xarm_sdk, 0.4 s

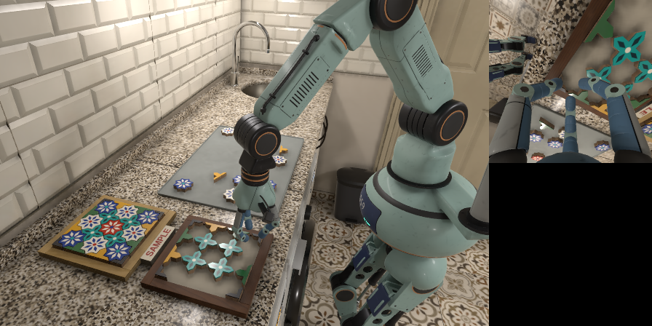R 454 208 60, 0 -1 -100, 97 -23 0, 30, tips 0 -23 146, 20 12 146, -20 11 146. Base. Camera 485 795 596, -1 -86 -51, -100 0 3
arm.set_servo_cartesian([453.7, 208.4, 60.1, 180.0, 0.3, 76.9])
arm.set_gripper_position(177)
arm.move_thumb(0.0, -22.8, 146.1)
arm.move_index(19.6, 11.8, 146.2)
arm.move_middle(-19.5, 11.4, 146.3)
base.move(0.0, 0.0, 0.0)

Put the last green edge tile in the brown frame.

arm.set_servo_cartesian([441.0, 119.1, 58.8, 180.1, 0.4, 80.6])
arm.set_gripper_position(178)
arm.move_thumb(0.0, -22.2, 146.1)
arm.move_index(19.7, 11.9, 146.1)
arm.move_middle(-19.6, 11.6, 146.3)
base.move(-0.1, 0.1, 0.0)
